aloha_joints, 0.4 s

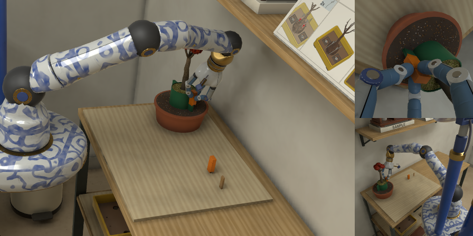R joints -10 57 38 58 -8 75 -94, 528 353 150, -27 29 -92, -59 70 40, 9, tips 0 -9 145, 13 7 147, -11 8 146. Torso joints 584. Base. Camera 440 -1360 1071, 2 86 -51, 99 6 14
[-0.181, 1.001, 0.660, 1.016, -0.145, 1.307, -1.640, 0.06, 0.000, -0.009, 0.145, 0.013, 0.007, 0.147, -0.011, 0.008, 0.146, 0.584, 0.000, 0.000, 0.000]

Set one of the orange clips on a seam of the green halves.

[-0.181, 1.001, 0.661, 1.016, -0.146, 1.307, -1.641, 0.08, 0.000, -0.011, 0.145, 0.014, 0.008, 0.147, -0.012, 0.009, 0.146, 0.584, 0.000, 0.000, 0.000]
